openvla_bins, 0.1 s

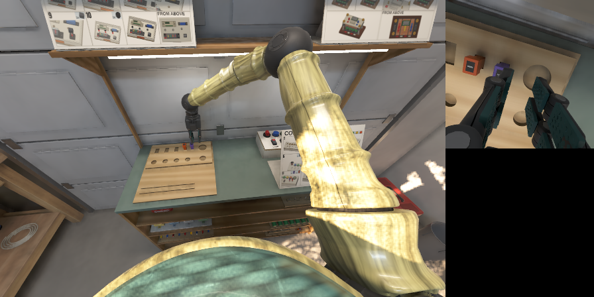R -163 -62 898, -1 72 69, 99 -7 8, 28. Base. Head -10 44. Camera 1520, 0 -72 -69

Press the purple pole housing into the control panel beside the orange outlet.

121 131 130 128 128 128 65 128 128 128 128 128
